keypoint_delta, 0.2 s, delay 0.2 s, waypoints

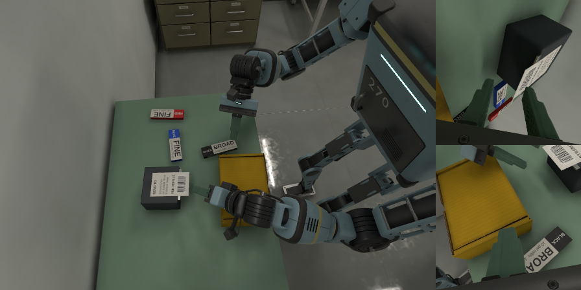R 49 708 414, -15 70 -70, -98 -1 20, 0. L -48 753 248, -72 56 41, -62 -79 -1, 38. Base. Camera 837, 0 88 47, 100 0 0

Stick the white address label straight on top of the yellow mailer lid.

R501501500504500500495500502 L475500510504505500496495500 B500500500
